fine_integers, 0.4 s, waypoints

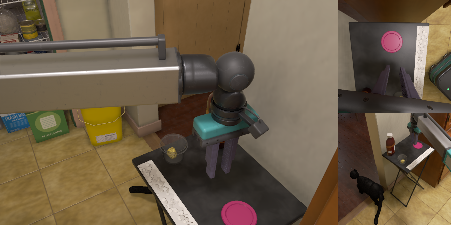R 332 -782 790, 0 1 -100, -60 80 0, 29. Camera -152 -791 1343, 75 20 -63, 25 -97 0
33232,-78205,78970,-9985,29728,85,2932

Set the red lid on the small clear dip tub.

28354,-84698,77491,-9989,29773,21,2932
